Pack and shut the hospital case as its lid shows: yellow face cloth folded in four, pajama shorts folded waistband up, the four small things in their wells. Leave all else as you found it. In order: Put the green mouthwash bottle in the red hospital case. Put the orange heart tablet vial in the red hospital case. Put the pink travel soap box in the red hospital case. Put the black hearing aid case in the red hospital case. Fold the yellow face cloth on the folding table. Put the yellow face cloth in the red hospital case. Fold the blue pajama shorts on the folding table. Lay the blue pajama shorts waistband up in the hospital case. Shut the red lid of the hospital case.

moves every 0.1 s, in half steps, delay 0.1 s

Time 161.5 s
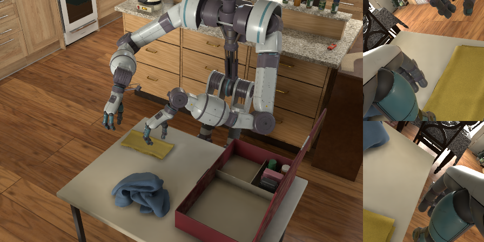C537 R415809654500600500448500415032t522532654i530584654m506585654e421766791 L469816635501600500591499540050t521478653i530407655m506407655e601799647

R482492496 L489504513501532503500
R482494496 L489506513502532501500
R482494496 L488504515502532501500
R482494496 L488504515502532501500
R482494496 L489506513502532501500
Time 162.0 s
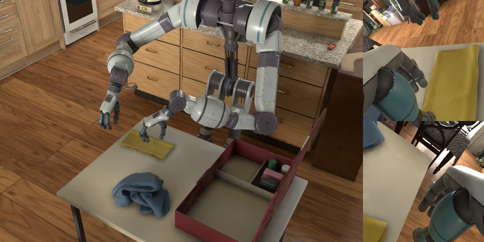C537 R410808653500600500448500415032t522532654i530584654m506585654e420765790 L466817639500600500599500512050t521478653i530407655m506407655e601795640

R483494494 L490508511500532500500
R483494494 L491508512500532500500
R486494493 L491508512502532501500
R482492491498498499500 L489508513502532501500
R470488483500492500500 L484518515502532501500
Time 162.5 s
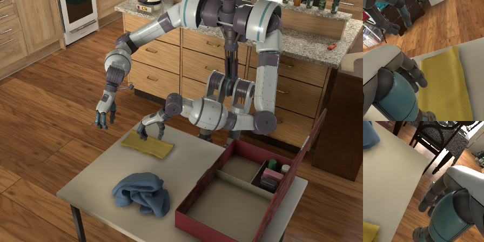C537 R406806651500600500448500414032t522532654i530584654m506585654e419764788 L463819642500600500599500484050t521478653i530407655m506407655e599791635

R456484474500484500500 L476526519500532500500
R452482463500480500500 L474536520503532499500
R452482462498480499500 L475536516502532501500
R463484467498484499500 L481532510500526500500
R474488478500488500500 L488522509500518500500
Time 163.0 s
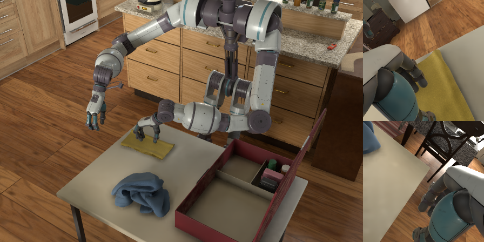C537 R395802643500600500462500408032t522532654i530584654m506585654e416761781 L457827646500600500590500457050t521478653i530407655m506407655e591788633

R488492487 L494510504500510500500
R495496496
hold
hold
hold
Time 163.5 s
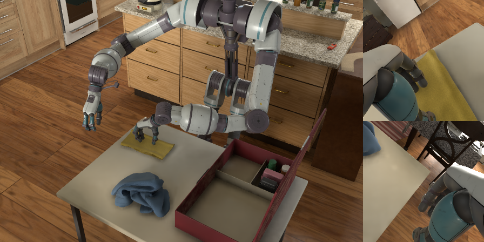C537 R393801641500600500464500407032t522532654i530584654m506585654e415761779 L456828647500600500588500453050t521478653i530407655m506407655e590788633

L500512500
L500520500
L500518500
hold
hold
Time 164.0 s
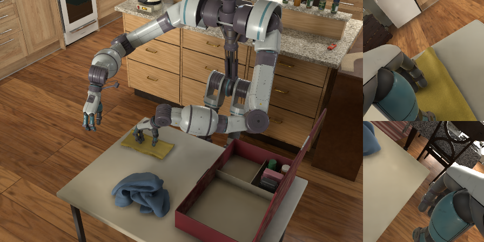C537 R393801641500600500464500407032t522532654i530584654m506585654e415761779 L456831647500600500588500453050t521478653i530407655m506407655e590789634

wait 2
L500504500
L500506500
L500508500
L500510500
L500510500
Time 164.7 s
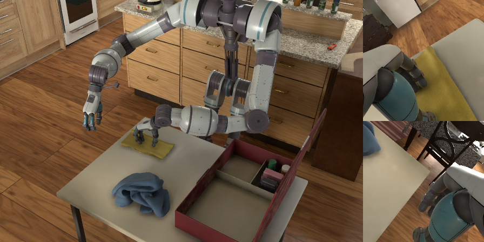C537 R393801641500600500464500407032t522532654i530584654m506585654e415761779 L456832647500600500588500453050t521478653i530407654m506407654e590789635

hold
Lt500499500
L500508500
Lm499500500
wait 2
Lt500496500i500503500m500503500
Lt500494500i500504500m500504500
Li500504500m500504500
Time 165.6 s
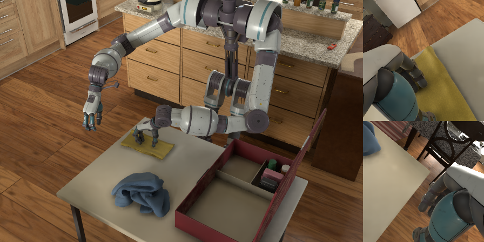C537 R394801641500600500464500407032t522532654i530584654m506585654e415761779 L456832647500600500588500453048t521477653i530408654m505409654e590789635

Lt500495500i500504500m500504500
Lt500495500i500504500m500504500
Li500504500m500504500
Lt500495500i500504501m500504501
Lt500495500i500504501m500504501
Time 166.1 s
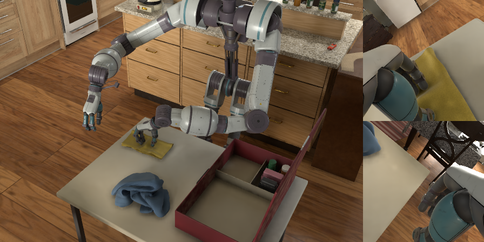C537 R394801641500600500464500407032t522532654i530584654m506585654e415761779 L456832647500600500588500453036t521471653i530414654m506414654e590789635

Lt500495500i500506500m500504500
L503508499t500495500i500508500m500505500
Lt500495500i500507500m500505500
Lt500494499i500507499m500505500
Lt500494499i500508499m500505500
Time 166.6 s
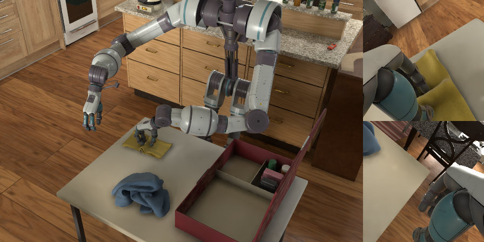C537 R393801641500600500464500407032t522532654i530584654m506585654e415761779 L456832647500600500588500453022t521465654i530422655m506421654e590789635

Lt500494500m500505500
Li500506500m500505500
Lt500499500i500507500m500505500
Li500503499m500505500
Lm500506500
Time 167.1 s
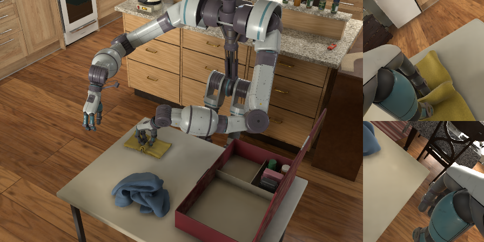C537 R393801641500600500464500407032t522532654i530584654m506585654e415761779 L456832647500600500588500453014t521463654i530429656m506428655e590789635

Lm500506499
Lm500507499
Lt501487497i500507498m501504498
Lt502476493i500514495m501507496
Lt504467488i500519492m501510494
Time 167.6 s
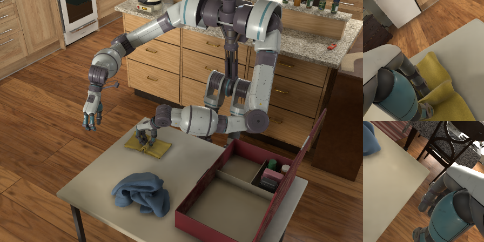C537 R393801641500600500464500407032t522532654i530584654m506585654e415761779 L456832647500600500588500453009t522461653i530432654m506432655e590789635

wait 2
Li498517493
hold
Lm500509496
L500508500t502471489i498518492
hold
Lm501509496
L500508500
hold
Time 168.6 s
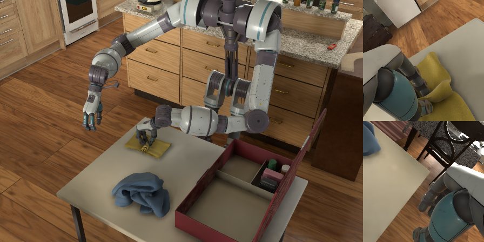C537 R394801641500600500464500407032t522532654i530584654m506585654e415761779 L456832647500600500588500453004t522458653i529432654m506434654e590789635

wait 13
L500500500
hold
L500494500
L500486500
L500478500
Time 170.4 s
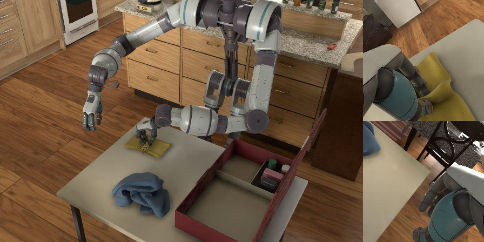C537 R393801641500600500464500407032t522532654i530584654m506585654e415761779 L456831647500600500588500453004t522458653i529432654m506434654e590789634

L500478500
L500478500
L500478500
L500478500
L500480500
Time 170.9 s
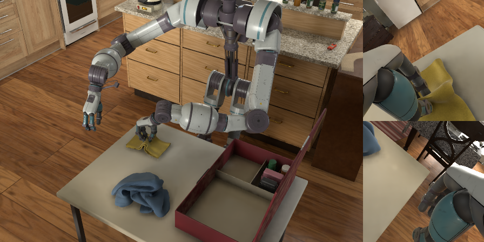C537 R393801641500600500464500407032t522532654i530584654m506585654e415761779 L456825647500600500588500453004t522458653i529432654m506434654e589787632

L500484500
L500488500
hold
L500498500
hold
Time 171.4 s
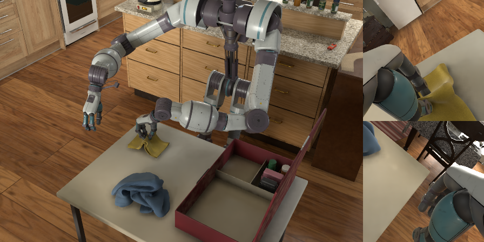C537 R393801641500600500464500407032t522532654i530584654m506585654e415761779 L456822647500600500588500453004t522458653i529432654m506434654e589786632

hold
L500494500
L500486500
L500476500
L500470500
L500466500
L500466500
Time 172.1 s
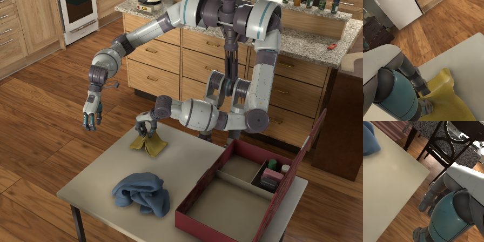C537 R393801641500600500464500407032t522532654i530584654m506585654e415761779 L456817647500600500588500453004t522458653i529432654m506434654e588785630

L500468500
L500468500
L500466500
L503464499
L503466497
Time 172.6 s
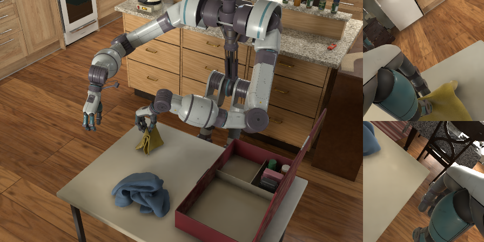C537 R393801641500600500464500407032t522532654i530584654m506585654e415761779 L456808647500600500588500453004t522458653i529432654m506434654e587782628

L505468498
L505466498
L505466498
L506466496
L506470496
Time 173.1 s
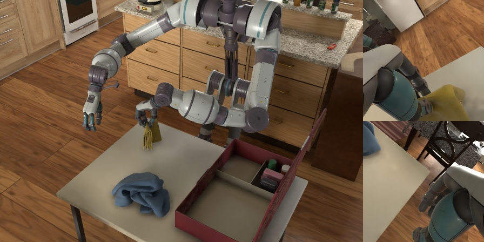C537 R393801641500600500464500407032t522532654i530584654m506585654e415761779 L458800646500600500588500453004t522458653i529432654m506434654e586779625

L506474496
L505482498
L503490499
hold
hold
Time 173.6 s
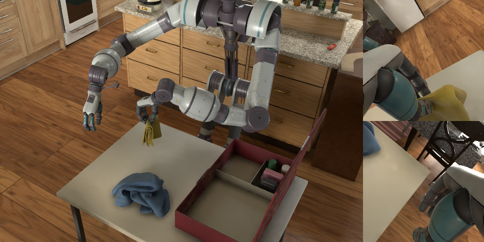C537 R393801641500600500464500407032t522532654i530584654m506585654e415761779 L459795645500600500588500453004t522458653i529432654m506434654e586778624

hold
hold
hold
hold
hold
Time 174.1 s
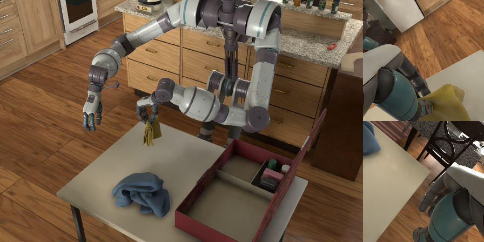C537 R393801641500600500464500407032t522532654i530584654m506585654e415761779 L459795645500600500588500453004t522458653i529432654m506434654e586778624

hold
hold
hold
hold
hold
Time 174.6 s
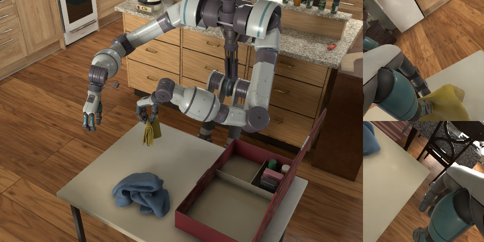C537 R393801641500600500464500407032t522532654i530584654m506585654e415761779 L459795645500600500588500453004t522458653i529432654m506434654e586778624

L508492495500494500500
L519486488500490500500
L533478480500484500500
L543472475500478500500i500519492
L546470472500476500500
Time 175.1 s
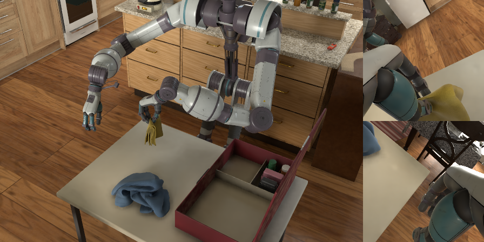C537 R393801641500600500464500407032t522532654i530584654m506585654e415761779 L465791642500600500593500463004t522458653i530433654m506434654e592778622

L546470472500476500500
L544470473501476498500
L544470471501476498500i496518493m501509496
L546472472500476500500
L550478473500476500500t503470489
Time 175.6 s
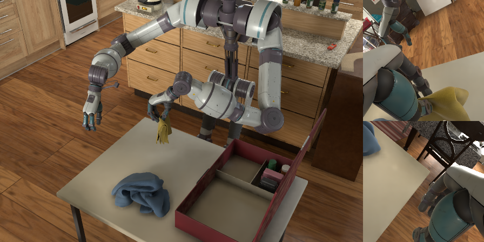C537 R393801641500600500464500407032t522532654i530584654m506585654e415761779 L476783635500600500599500484003t521458653i530434654m506435654e604777620

L554482475500476500500i499519492m500510496
L556488475499476497500t504469489
L556492473499476497500m501511495
L556496473500476500500t504468488i497519492
L558498474500476500500
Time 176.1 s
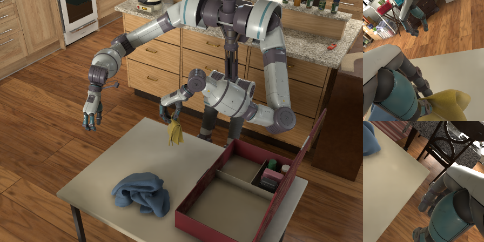C537 R393801641500600500464500407032t522532654i530584654m506585654e415761779 L491780628500600500600500506003t520458653i531434655m506435655e619776621

L560498475501476498500
L560496475501476498500i500520491
L557496476498476499500t506467488
L557496476498476499500
L557496476501476498500
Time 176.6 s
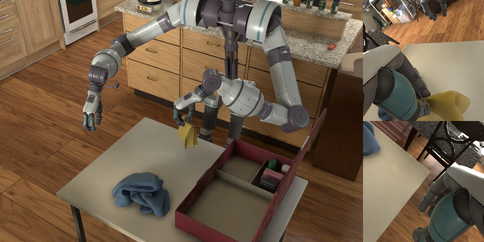C537 R393801641500600500464500407032t522532654i530584654m506585654e415761779 L506779622499600500596501527003t518458653i527434655m506434655e634775623

L560496475501476498500m500512494
L558498474500476500500
L558498474498476499500m501512494
L558496474499476497500i501520491
L559496477501476498500
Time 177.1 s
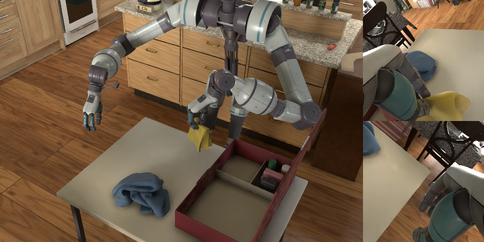C537 R393801641500600500464500407032t522532654i530584654m506585654e415761779 L521778615500600500588500547003t516458653i526435654m505434655e649773626

L558496474500476500500
L558498474500476500500
L558496474500476500500
L559496477501476498500
L560498475499476497500
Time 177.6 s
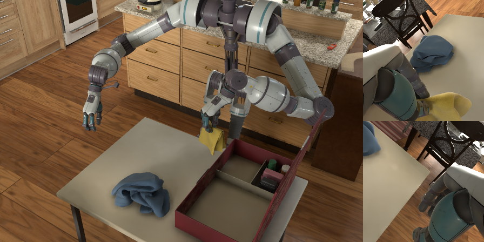C537 R393801641500600500464500407032t522532654i530584654m506585654e415761779 L536777609499600501576500564003t515458653i525435654m505434656e663768631

L560500475499478497500
L560500475500480500500
L562502476500482500500
L564504474498484499500
L564506474499484497500
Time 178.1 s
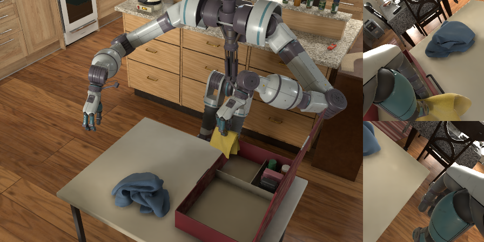C537 R393801641500600500464500407032t522532654i530584654m506585654e415761779 L552778602499600500564500577003t514458653i526435654m505434656e678760637

L564506474501484498500
L564508476500484500500
L565510479500486500500e562454535
L561522490500488500500
L554534504501490498500
